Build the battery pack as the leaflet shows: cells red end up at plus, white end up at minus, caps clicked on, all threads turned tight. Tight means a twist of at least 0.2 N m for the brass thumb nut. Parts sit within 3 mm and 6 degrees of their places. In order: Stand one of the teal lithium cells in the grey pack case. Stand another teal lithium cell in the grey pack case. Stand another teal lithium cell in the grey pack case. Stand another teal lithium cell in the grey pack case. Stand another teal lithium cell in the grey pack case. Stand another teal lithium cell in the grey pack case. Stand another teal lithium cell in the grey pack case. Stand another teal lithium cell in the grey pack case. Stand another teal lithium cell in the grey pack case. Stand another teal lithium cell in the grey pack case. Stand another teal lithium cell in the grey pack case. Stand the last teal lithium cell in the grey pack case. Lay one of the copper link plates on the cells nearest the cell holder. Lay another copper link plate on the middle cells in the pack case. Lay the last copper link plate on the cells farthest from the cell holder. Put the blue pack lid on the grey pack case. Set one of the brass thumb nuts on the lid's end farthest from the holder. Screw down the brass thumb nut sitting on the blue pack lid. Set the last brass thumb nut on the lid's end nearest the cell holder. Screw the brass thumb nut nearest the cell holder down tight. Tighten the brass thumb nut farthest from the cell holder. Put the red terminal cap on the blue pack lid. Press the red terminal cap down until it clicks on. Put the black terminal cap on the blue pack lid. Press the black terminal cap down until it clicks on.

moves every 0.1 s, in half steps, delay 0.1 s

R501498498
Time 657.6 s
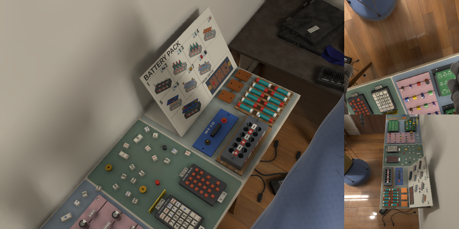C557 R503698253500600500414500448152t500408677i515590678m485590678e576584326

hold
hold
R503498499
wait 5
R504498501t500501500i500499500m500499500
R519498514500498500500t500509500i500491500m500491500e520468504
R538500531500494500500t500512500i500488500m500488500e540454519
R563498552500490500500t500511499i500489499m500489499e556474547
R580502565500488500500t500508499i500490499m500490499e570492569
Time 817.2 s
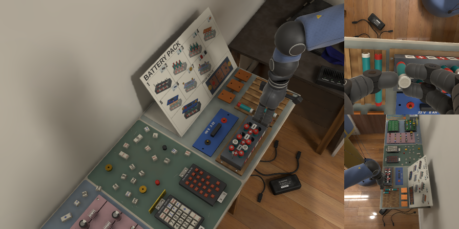C557 R562742403496600495440494420006t500485658i515514660m485512660e665618408

R464450487500516500500t500505498m500496498e483476501
R442472477497524501500t500505497
R431494474497530501500i500495498m500495497
R432504476497530501500t500505497
R445514480499526502500
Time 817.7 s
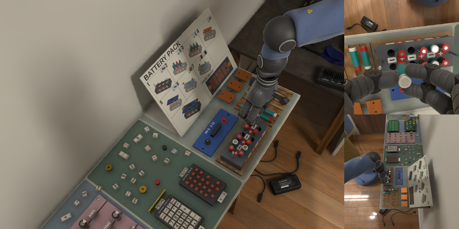C557 R547736398494600495424492436005t500485658i515513660m485512660e654617409

R468536483499516502500e469526505
R484548491e482530505
R493544496499502502500
R499532497
R501514496502500501500
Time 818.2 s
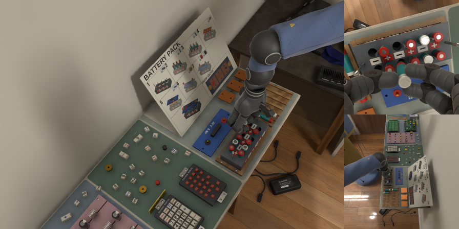C557 R542747396493600494419491442005t500485658i515513660m485512660e649624410

hold
hold
hold
R497498495
R497502495
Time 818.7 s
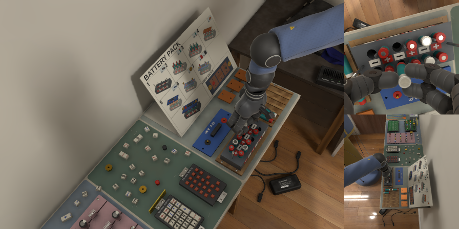C557 R542748396493600495419491442005t500485658i515513660m485512660e648625410

R497504495
R499504497
R499504497
R499506497
R499514497
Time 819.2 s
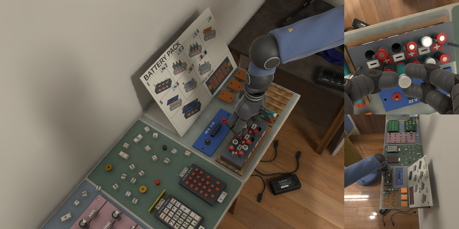C557 R542750396493600495419491442005t500485658i515513660m485512660e648626410

R499520497
R499514497
hold
hold
hold
Rt500503499i500497499m500498499
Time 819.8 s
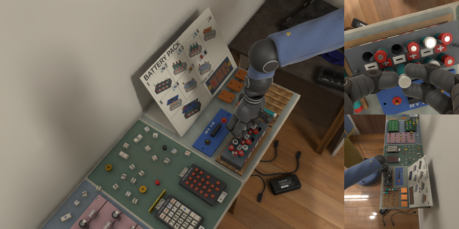C557 R542753396493600495419491442005t500485658i515513660m485512660e648628410

R499498497t500500501i500499500m500499500
Rt500498500i500501500m500501500
Rt500497500i500503500m500503500
Rt500496499i500504499m500504499
Rt500495500i500506500m500507500
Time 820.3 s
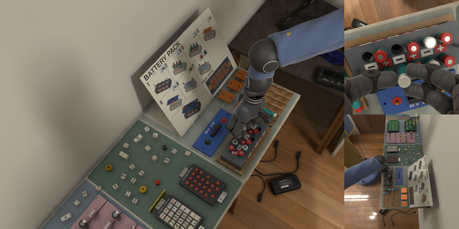C557 R542753396493600495419491442010t500482659i515515660m485514660e648628410

hold
Rt500498500
Ri500501500
hold
R501486498
